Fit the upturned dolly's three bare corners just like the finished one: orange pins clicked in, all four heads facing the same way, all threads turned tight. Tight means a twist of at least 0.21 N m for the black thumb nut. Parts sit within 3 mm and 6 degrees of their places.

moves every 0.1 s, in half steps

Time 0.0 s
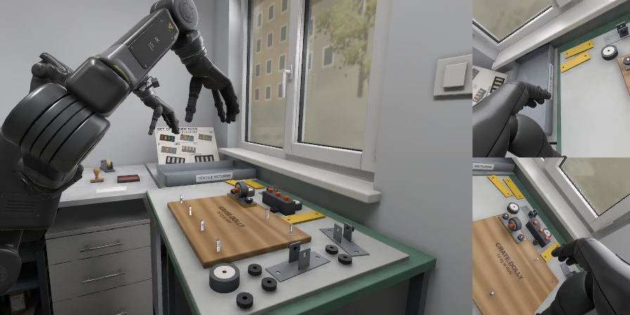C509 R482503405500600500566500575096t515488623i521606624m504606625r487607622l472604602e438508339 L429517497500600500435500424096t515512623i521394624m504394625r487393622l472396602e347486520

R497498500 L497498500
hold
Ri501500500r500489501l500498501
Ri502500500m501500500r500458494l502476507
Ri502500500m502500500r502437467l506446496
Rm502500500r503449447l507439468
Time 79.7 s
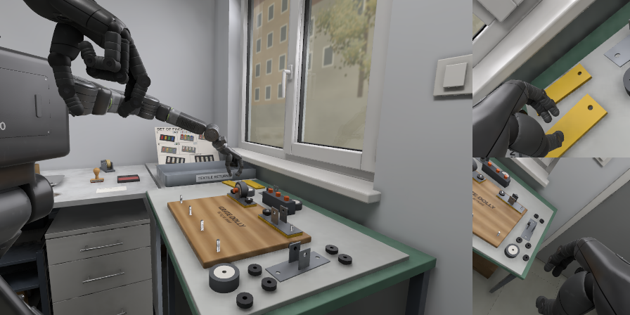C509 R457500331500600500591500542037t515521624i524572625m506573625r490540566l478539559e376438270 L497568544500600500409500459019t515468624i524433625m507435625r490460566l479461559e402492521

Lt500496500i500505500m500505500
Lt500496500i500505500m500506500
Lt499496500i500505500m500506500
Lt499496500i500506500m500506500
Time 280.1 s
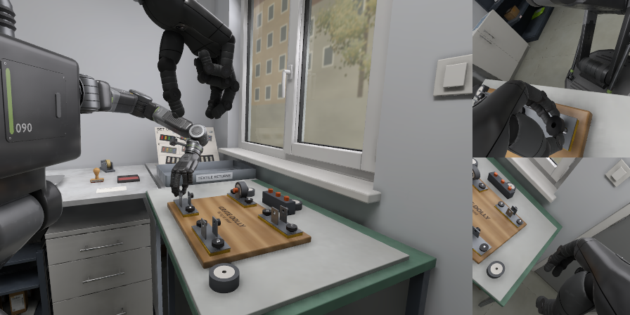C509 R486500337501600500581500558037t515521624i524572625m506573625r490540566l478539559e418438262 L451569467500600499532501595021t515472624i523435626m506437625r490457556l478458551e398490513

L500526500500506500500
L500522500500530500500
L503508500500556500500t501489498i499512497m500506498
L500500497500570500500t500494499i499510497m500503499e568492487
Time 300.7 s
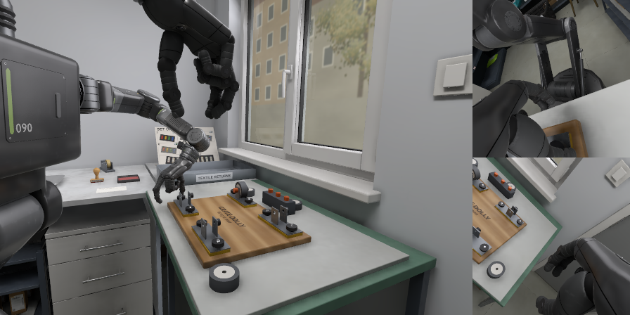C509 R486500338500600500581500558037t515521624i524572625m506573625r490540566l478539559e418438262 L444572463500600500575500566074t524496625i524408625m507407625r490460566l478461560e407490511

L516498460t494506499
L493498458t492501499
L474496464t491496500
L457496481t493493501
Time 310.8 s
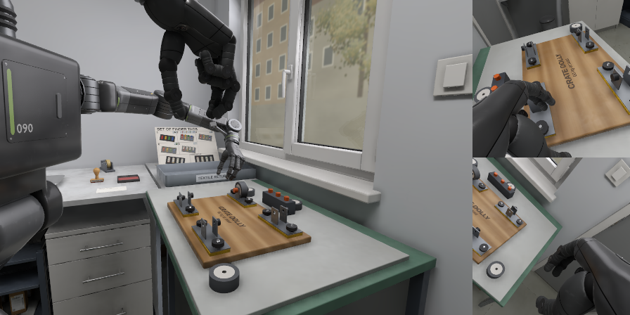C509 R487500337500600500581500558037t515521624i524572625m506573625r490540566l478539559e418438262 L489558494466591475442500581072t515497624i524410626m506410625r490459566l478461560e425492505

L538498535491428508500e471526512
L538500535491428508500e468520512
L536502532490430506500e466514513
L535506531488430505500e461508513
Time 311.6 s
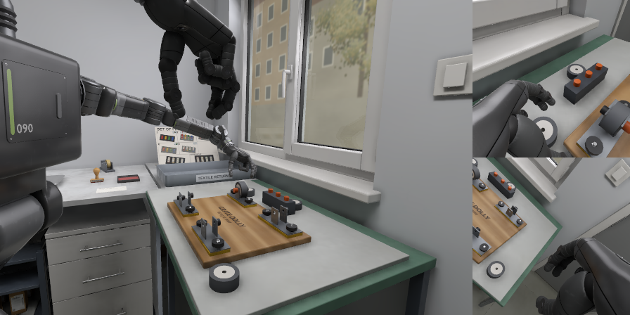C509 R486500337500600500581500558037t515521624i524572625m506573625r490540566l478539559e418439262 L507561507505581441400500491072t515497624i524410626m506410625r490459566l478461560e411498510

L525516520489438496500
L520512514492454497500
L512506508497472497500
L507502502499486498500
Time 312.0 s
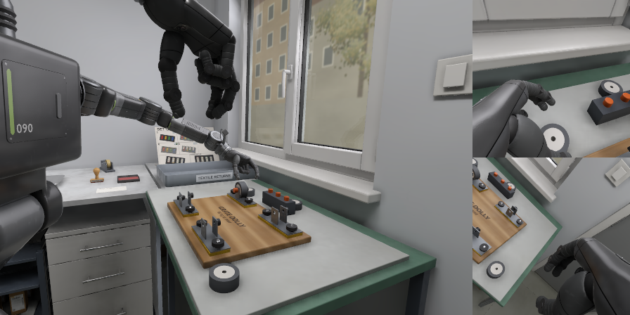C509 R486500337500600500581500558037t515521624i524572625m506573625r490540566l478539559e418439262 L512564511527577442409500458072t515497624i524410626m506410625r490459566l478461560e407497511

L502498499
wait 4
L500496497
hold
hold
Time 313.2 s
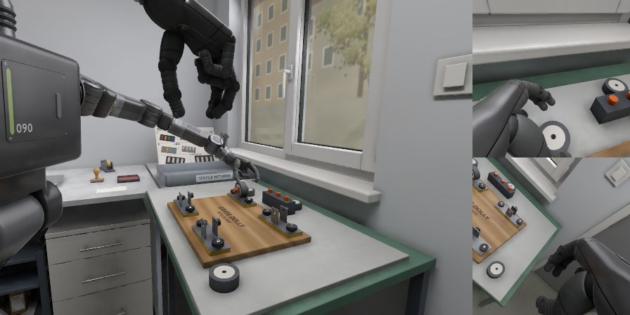C509 R486500337500600500581500558037t515521624i524572625m506573625r490540566l478539559e418438262 L512569511528577442410500457072t515497624i524410626m506410625r490459566l478461560e408500510

L499556498e512542490
L500548497e509538489
L500536497e505532490
L500518497
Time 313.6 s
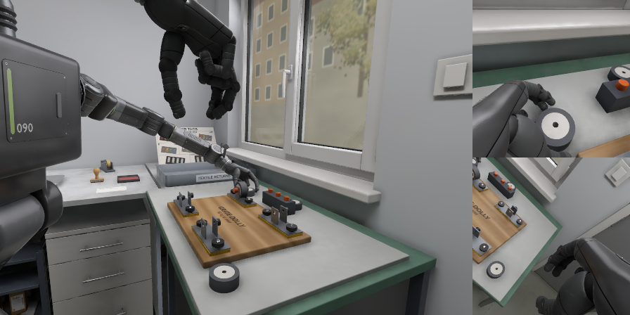C509 R486500337500600500581500558037t515521624i524572625m506573625r490540566l478539559e418438262 L512579511527577442410500457072t515497624i524410626m506410625r490459566l478461560e410508508

L499504498
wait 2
Lt500496500i500502500m500503500
Lt500494500i500504500m500505500
Lt500494500i500505500
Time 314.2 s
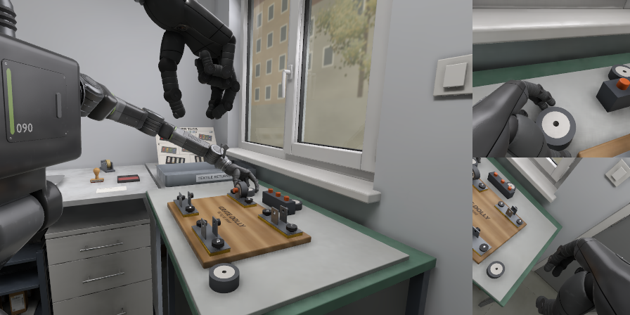C509 R486500337500600500581500558037t515521624i524572625m506573625r490540566l478539559e418438262 L512579511528577442410500457068t515494624i524412625m507411625r490459566l478461560e410508508

Lt500495500i500505500m499505500
Lt500495500i500505500m499505500
Lt500495500i500505500m499505500
Lt500501500i500505500m500505500
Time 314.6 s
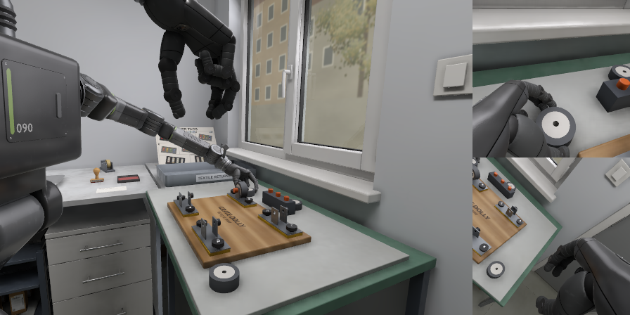C509 R486500337500600500581500558037t515521624i524572625m506573625r490540566l478539559e418438262 L512579511528577442410500457058t515489624i524418626m507415625r490459566l478461560e410508508

Lt500501500i500499500m500505500
Li500499500m500505500
Lm500505500
Lm499506500
Lt500496500i500502500m499502499
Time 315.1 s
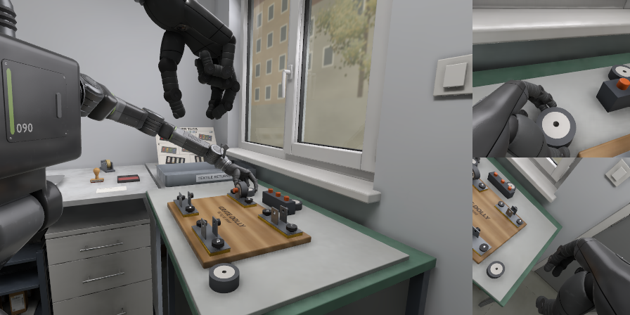C509 R486500337500600500581500558037t515521624i524572625m506573625r490540566l478539559e418438262 L512579511528577442410500457058t515490624i524417626m507418626r490459566l478461560e410508508

Lt500488499i499506499m499506498r500500498l501499498
Lt501479498i499510499m499509498r500500497
Lt501478497i499510499m500511498l501500497
Lt501477497i499511499m500513498r500500497l501500497
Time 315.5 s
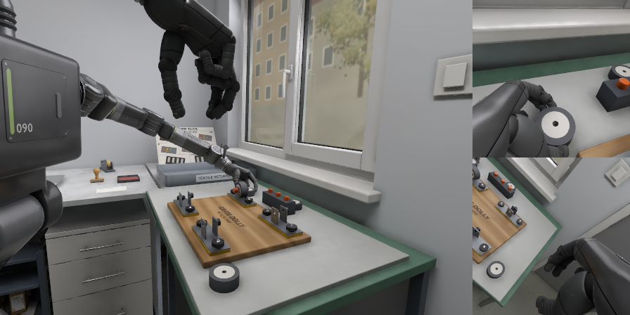C509 R486500337500600500581500558037t515521624i524572625m506573625r490540566l478539559e418438262 L512579511528577442410500457054t515487624i524419625m507419625r490460563l479461557e410508508

Lr500500497
L500496497r500500497l500500498e496508498
L500490497i499511499r500500497l500500498e492506499
L500476497500502500500e493494504
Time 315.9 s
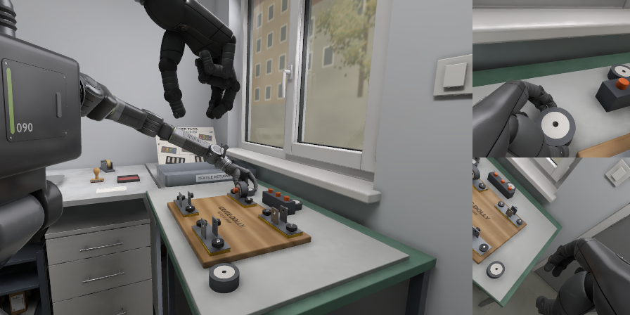C509 R486500337500600500581500558037t515521624i524572625m506573625r490540566l478539559e418438262 L512578510527577442410500457053t515488624i524420625m507419625r490460560l479460554e410509508

L502456493504506502500r500499497l500499498e494478508
L509438471517518507500
L514428446530532511500
L520418428543544513500r500499498l500499498
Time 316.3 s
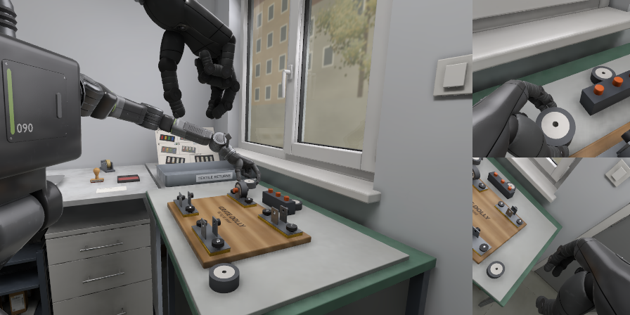C509 R486500337500600500581500558037t515521624i524572625m506573625r490540566l478539559e418438262 L513567503514586451404500472053t515488624i524420625m507419625r490459557l479459552e410503510

L520414416550550512500
L521418405553554507500
L522430397555554503500r499498499l500499500
L522450388554552496500
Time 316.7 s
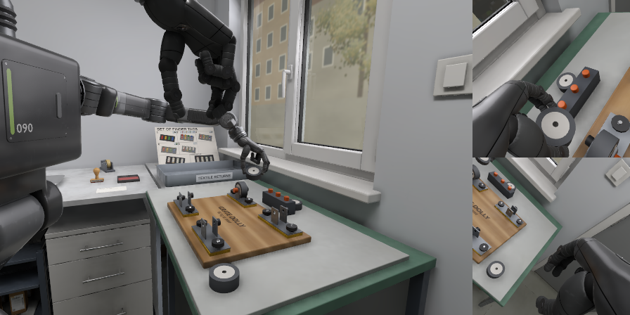C509 R486500337500600500581500558037t515521624i524572625m506573625r490540566l478539559e418438262 L517552485498599485400500510053t515488624i524420625m507419625r490457556l478458551e416497508

L523466380553554491500e555492479
L519484378552552487500e556494476
L519494375551554483500e557498472
L518500377547554478500
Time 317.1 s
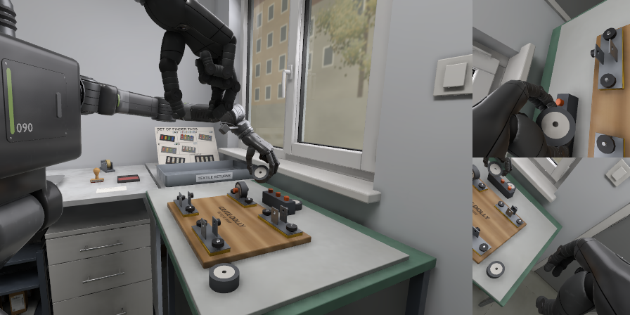C509 R487500337500600500581500558037t515521624i524572625m506573625r490540566l478539559e418438262 L522549461511597521412500547053t515488624i524420625m507419625r490457556l478458551e427496503

L517502379545552472500
L516506381541552468500
L513514380538554465500
L512522392534550463500e538526467
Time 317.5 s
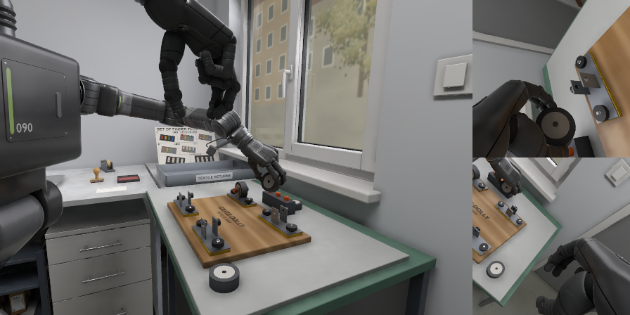C509 R487500337500600500581500558037t515521624i524572625m506573625r490540566l478539559e418438262 L526551437544582537435500576053t515488624i524420625m507419625r490457556l478458551e438500496

L512528400530548461500
L509526421522538468500
L504520444513528475500
L503508473505514488500
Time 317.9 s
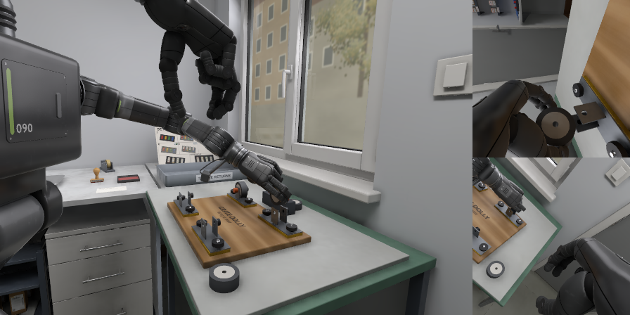C509 R487500337500600500581500558037t515521624i524572625m506573625r490540566l478539559e418438262 L529556421568565534456500590053t515488624i524420625m507419625r490457556l478458551e443507490

hold
L498498501
hold
L498498501502500499500
L498500501502500496500
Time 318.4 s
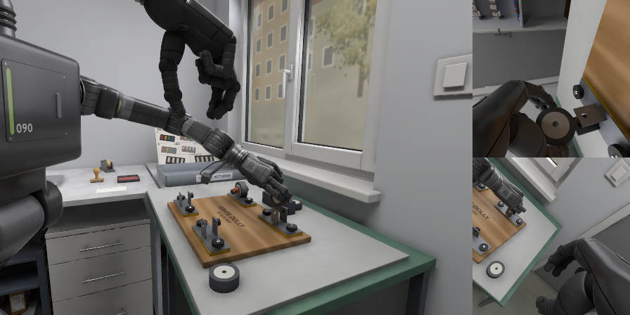C509 R487500337500600500581500558037t515521624i524572625m506573625r490540566l478539559e418438262 L529556421569564534457499590053t515488624i524420625m507419625r490457556l478458551e443507490

L497504503503500495500
L497508503502500496500
L497510503502500496500
L497516500
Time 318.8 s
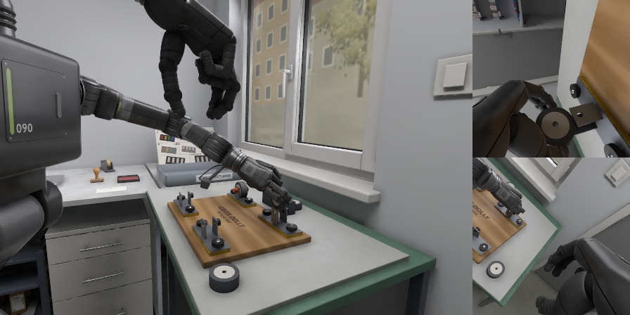C509 R487500337500600500581500558037t515521624i524572625m506573625r490540566l478539559e418438262 L529558422571561535457499590053t515488624i524420625m507419625r490457556l478458551e442509490

L497520500
L497522500
L497526500
L497526500
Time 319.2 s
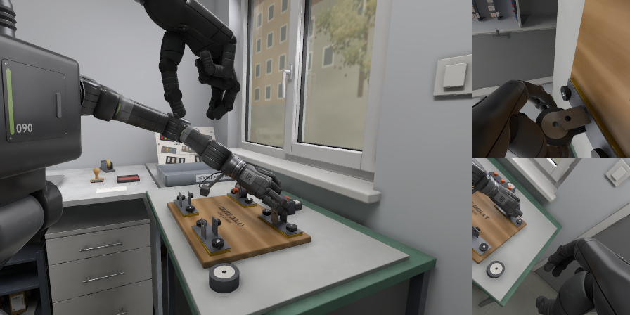C509 R487500337500600500581500558037t515521624i524572625m506573625r490540566l478539559e418438262 L529563422571561535457500590053t515488624i524420625m507419625r490457556l478458551e442513489

L498526501
L499524498
L499520498
L497510500
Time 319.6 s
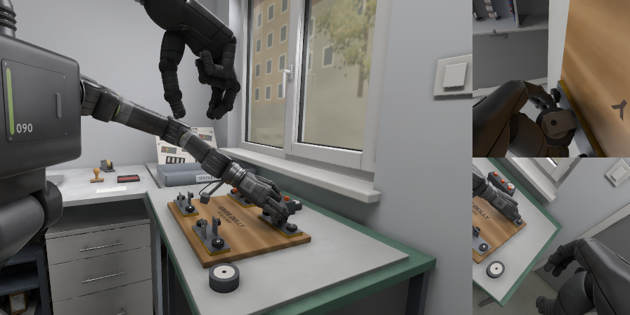C509 R487500337500600500581500558037t515521624i524572625m506573625r490540566l478539559e418438262 L529568422571561535457500590053t514488624i524420625m507419625r490457556l478458551e441516488

hold
L498500501
hold
Lt502483497i499508499m500509498
Lt501494500i500503500m500503500
Lt500501500i500499500m500499500
Lt500501500i500499500m500499500
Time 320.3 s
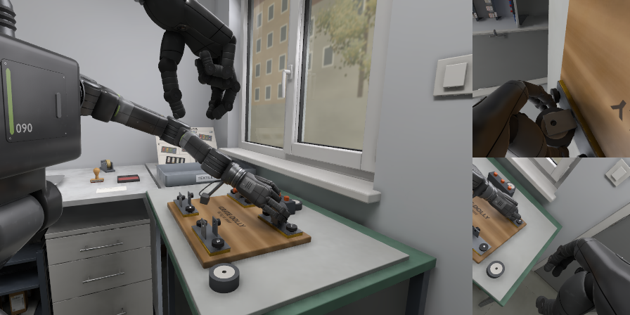C509 R486500337500600500581500558037t515521624i524572625m506573625r490540566l478539559e418438262 L529568422571561535457500590056t514489624i524419625m507418626r490457556l478458551e441516488

Lt500501500i500498500m500498500
Lt500502500i500498500m500498500
Lt501505500i500494500m500495500r500501501l500501501
Lt501507500i500492500m500492500r500501502l500500503
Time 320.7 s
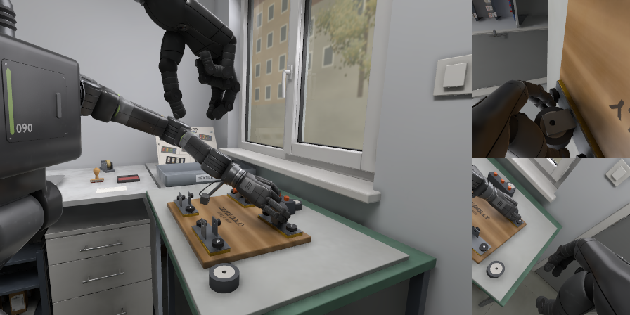C509 R487500337500600500581500558037t515521624i524572625m506573625r490540566l478539559e418438262 L529569422571561535457499590064t514493624i524414625m507414626r490457556l478458551e441516488

Li500494500m500494500r500502506l500501504
Lr500501504l501502506
Lt500501500r500502506l501502503
Lr500501505l501500502
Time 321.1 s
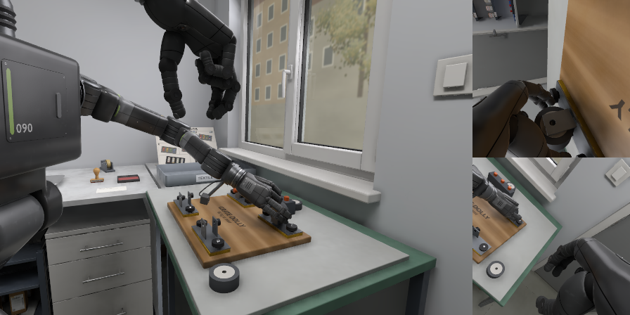C509 R487500337500600500581500558037t515521624i524572625m506573625r490540566l478539559e418438262 L529569422571561535457499590072t515497624i524410625m507410626r490460563l478460557e441516488

Ll500500502
hold
Lr500500501
hold
Ll501501501
hold
L498498501
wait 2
L490484498
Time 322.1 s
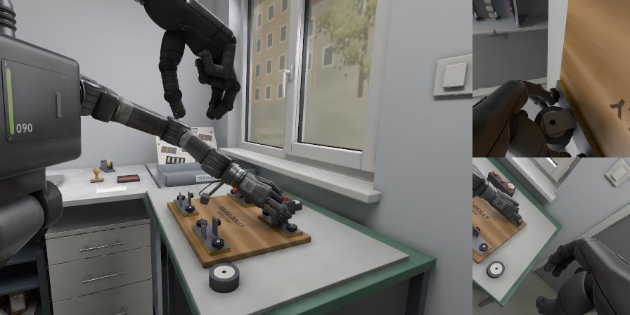C509 R487500337500600500581500558037t515521624i524572625m506573625r490540566l478539559e418438262 L529569422571561535457499590073t515497624i524410625m507410626r490460566l479461560e441516488

L483470493
L477456483498502501500e502476509
L470454471497504503500e507474505
L461462449498510504500
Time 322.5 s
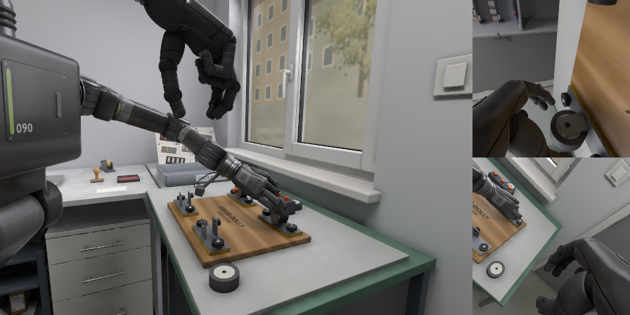C509 R487500337500600500581500558037t515521624i524572625m506573625r490540566l478539559e418438262 L525561418571562533458500591073t515497624i524410625m507410626r490460566l479461560e441512490

L454474429498514507500
L448482412497518508500
L442488399496520511500
L441494395496520511500e537502457
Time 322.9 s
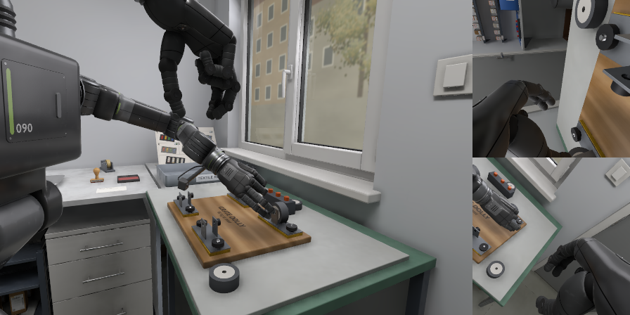C509 R487500337500600500581500558037t515521624i524572625m506573625r490540566l478539559e418438262 L514558401571567523469500595073t515497624i524410625m507410626r490460566l479461560e446512485

L441496395496520511500e540502452
L441500398498520510500
L441504398498522510500
L446516407498520510500
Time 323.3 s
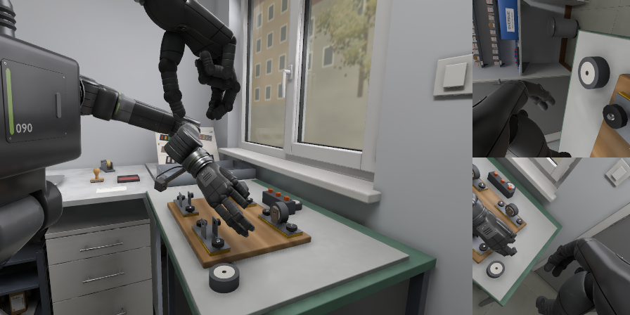C509 R487500337500600500581500558037t515521624i524572625m506573625r490540566l478539559e418438262 L502558379568572512484499599073t515497624i524410625m507410626r490460566l479461560e454514474

L455528420498516510500
L465530441499512508500
L477522461500510506500
L487510482
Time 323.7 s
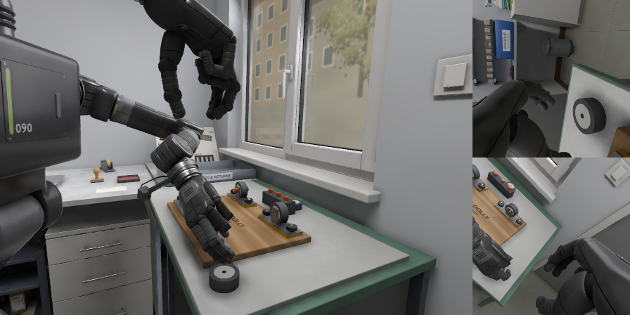C509 R487500337500600500581500558037t515521624i524572625m506573625r490540566l478539559e418438262 L494564365565576505493499600073t515497624i524410625m507410626r490460566l479461560e457518464

L495502494
L498498501
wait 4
L500498503
hold
hold
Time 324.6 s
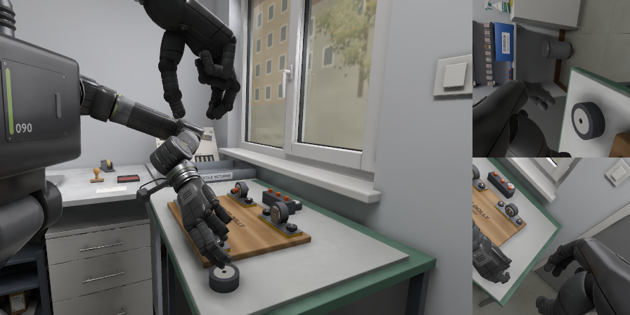C509 R487500337500600500581500558037t515521624i524572625m506573625r490540566l478539559e418438262 L494565364564576505494499600073t515497624i524410625m507410626r490460566l479461560e457518464

hold
L498518501
L497538500497502500500e492518499
L497550500
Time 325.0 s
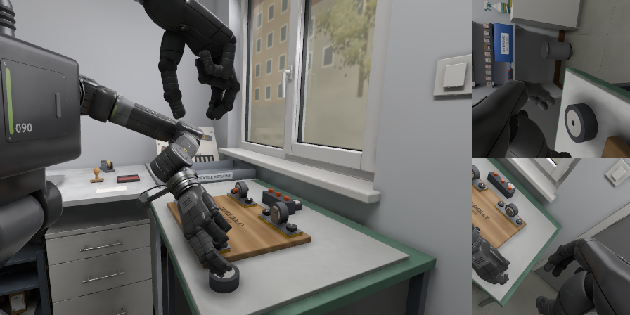C509 R487500337500600500581500558037t515521624i524572625m506573625r490540566l478539559e418438262 L494570364564576503495500600073t515497624i524410625m507410626r490460566l479461560e456520464

L498550501
L497546500
L498536501
L498520501
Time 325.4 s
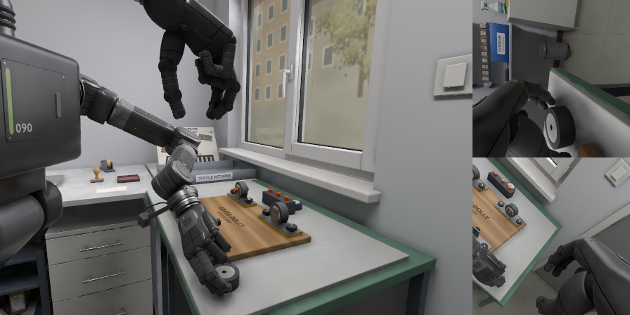C509 R487500337500600500581500558037t515521624i524572625m506573625r490540566l478539559e418438262 L494579364564576503495500600073t515497624i524410625m507410626r490460566l479461560e454526463

hold
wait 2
Lt500495500i500505500m500505500
hold
Lt500495500i500505500m500505500
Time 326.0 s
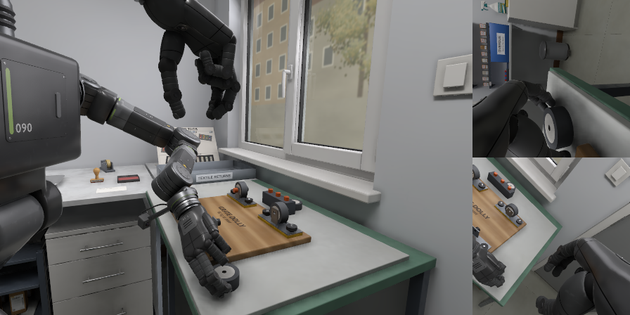C509 R487500337500600500581500558037t515521624i524572625m506573625r490540566l478539559e418438262 L494579364564576503495500600066t515494624i524413625m507413626r490460566l479461560e454526463

Lt500496500i500505500m500505500
Lt500496500i500505500m500505500
Lt500496500i500505500m500505500
Lt500496500i500505500m500506500
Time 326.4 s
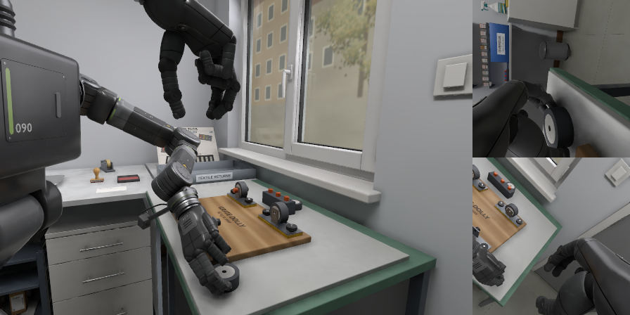C509 R487500337500600500581500558037t515521624i524572625m506573625r490540566l478539559e418438262 L494579364564576503495500600056t515490624i524419625m507419626r490460566l479461560e454526463

Li500502500m500502499
Lt501488499i500505499m500505498r500500498l500500498
L498498501t501479497i499508499m499508497r500500497l501500497
Lt501477497i499510499m499510498
Lt501477497i499512499m499512498r500500497l501499497
L498496501r500500497
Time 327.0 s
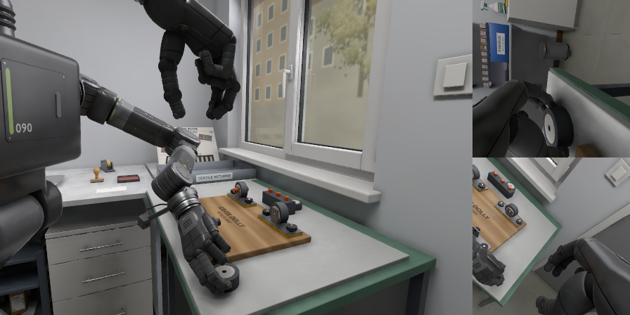C509 R487500337500600500581500558037t515521624i524572625m506573625r490540566l478539559e418438262 L494579364564576503495500600054t515488624i524419625m506419625r490460563l479461556e454526463

L498494501l500500498
L498484501r500500497l500500498
L498470501500498503500
L501452507499496517500r500499497l500499498
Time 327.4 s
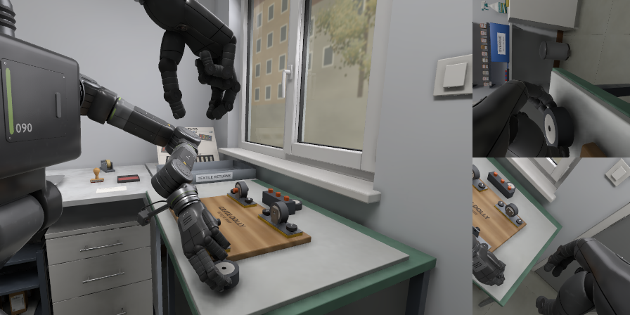C509 R487500337500600500581500558037t515521624i524572625m506573625r490540566l478539559e418438262 L493576364564577503494500600053t515488624i524420625m506420625r490460559l479460554e454525463

L503436516496490538500
L502424524493486556500
L501418528491482566500r500499499l500499499
L500416534488482569500
